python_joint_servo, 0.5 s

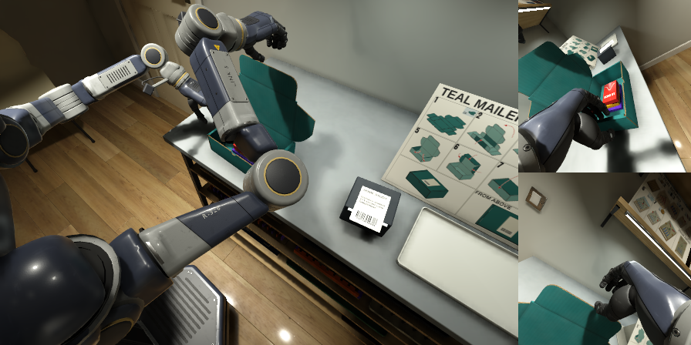R joints 7 91 -63 75 25 -81 56, 669 6 1153, 50 0 -87, 87 1 50, 28, tips 15 26 124, 21 68 125, 4 69 125, -13 69 121, -28 71 109. L joints 47 67 -70 80 96 -70 -46, 545 139 922, 6 -16 -98, -34 92 -17, 26, tips 15 -26 124, 21 -67 125, 4 -67 125, -12 -68 121, -28 -70 109. Torso joints 526. Base. Camera 184 -419 1505, 43 41 -80, 67 -74 -3
right.servo_j([0.124, 1.584, -1.094, 1.312, 0.431, -1.411, 0.976])
right.gripper.move(0.028)
right.move_thumb(0.015, 0.026, 0.124)
right.move_index(0.021, 0.068, 0.125)
right.move_middle(0.004, 0.069, 0.125)
right.move_ring(-0.013, 0.069, 0.121)
right.move_little(-0.028, 0.071, 0.109)
left.servo_j([0.822, 1.171, -1.214, 1.405, 1.672, -1.227, -0.795])
left.gripper.move(0.026)
left.move_thumb(0.015, -0.026, 0.124)
left.move_index(0.021, -0.067, 0.125)
left.move_middle(0.004, -0.067, 0.125)
left.move_ring(-0.012, -0.068, 0.121)
left.move_little(-0.028, -0.070, 0.109)
torso.move(0.526)
base.move(0.000, 0.000, 0.000)

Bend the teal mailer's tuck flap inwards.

right.servo_j([0.156, 1.474, -1.147, 1.384, 0.327, -1.367, 1.043])
right.gripper.move(0.016)
right.move_thumb(0.015, 0.031, 0.124)
right.move_index(0.021, 0.063, 0.125)
right.move_middle(0.004, 0.063, 0.125)
right.move_ring(-0.013, 0.063, 0.121)
right.move_little(-0.028, 0.065, 0.109)
left.servo_j([0.827, 1.132, -1.230, 1.401, 1.648, -1.209, -0.820])
left.gripper.move(0.027)
left.move_index(0.021, -0.068, 0.125)
